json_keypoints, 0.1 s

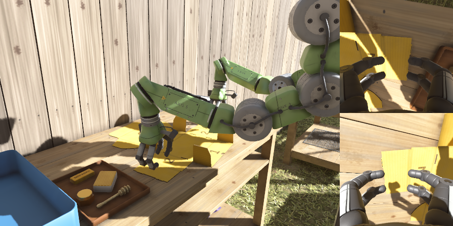R 487 -242 50, -1 18 -98, -1 98 18, 45, tips 18 -30 131, 18 31 131, -18 30 130, -18 -31 131. L 485 258 50, -1 -18 -98, -1 98 -18, 45, tips 18 30 131, 18 -31 130, -18 -31 131, -18 31 131. Base. Camera 30 887 480, 51 -80 -32, -84 -54 0
{"right": {"points": [488.4, -264.2, 167.8, 487.4, -274.4, 43.9, 486.9, -210.4, 55.7], "thumb": [18.3, -30.4, 130.8], "index": [18.4, 30.7, 130.5], "middle": [-18.4, 30.3, 130.1], "ring": [-18.4, -30.9, 130.6]}, "left": {"points": [486.1, 279.7, 167.8, 484.5, 289.6, 43.9, 484.9, 225.6, 55.9], "thumb": [18.5, 30.2, 130.8], "index": [18.4, -30.9, 130.4], "middle": [-18.4, -30.9, 130.6], "ring": [-18.4, 30.8, 130.8]}, "base": [0.0, 0.0, 0.000]}

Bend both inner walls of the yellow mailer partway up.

{"right": {"points": [498.9, -272.3, 143.2, 498.9, -283.4, 19.3, 498.4, -219.1, 30.8], "thumb": [18.3, -29.9, 130.8], "index": [18.4, 30.1, 130.7], "middle": [-18.4, 30.6, 129.8], "ring": [-18.4, -30.3, 131.0]}, "left": {"points": [496.7, 287.9, 144.3, 496.4, 299.1, 20.4, 496.8, 234.9, 31.8], "thumb": [18.5, 30.5, 131.0], "index": [18.4, -30.8, 129.6], "middle": [-18.4, -31.1, 130.6], "ring": [-18.4, 31.3, 131.2]}, "base": [0.1, 0.0, 0.000]}
